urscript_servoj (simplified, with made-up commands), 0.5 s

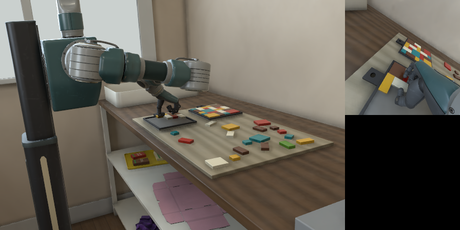R joints 77 4 -97 107 38 -88 109, 440 188 31, 0 16 -99, 100 0 0, 18, tips 17 24 106, 17 70 108, 7 44 74, -10 41 65, -22 39 59. Torso joints 647. Base. Camera -97 -1101 400, 38 89 -25, 91 -41 -7
servoj([1.3512, 0.0755, -1.6993, 1.8673, 0.6585, -1.5398, 1.9075])
rq_move(206)
set_thumb([0.017, 0.024, 0.106])
set_index([0.017, 0.070, 0.108])
set_middle([0.007, 0.044, 0.074])
set_ring([-0.010, 0.041, 0.065])
set_little([-0.022, 0.039, 0.059])
set_torso([0.647])
set_base([0.000, 0.000, 0.0000])

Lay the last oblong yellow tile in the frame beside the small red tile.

servoj([1.4135, 0.2996, -1.6889, 1.9681, 0.7110, -1.4746, 1.8233])
rq_move(172)
set_thumb([0.015, 0.015, 0.108])
set_index([0.016, 0.078, 0.108])
set_ring([-0.010, 0.040, 0.066])
set_little([-0.021, 0.039, 0.059])
set_base([0.000, 0.000, 0.0001])
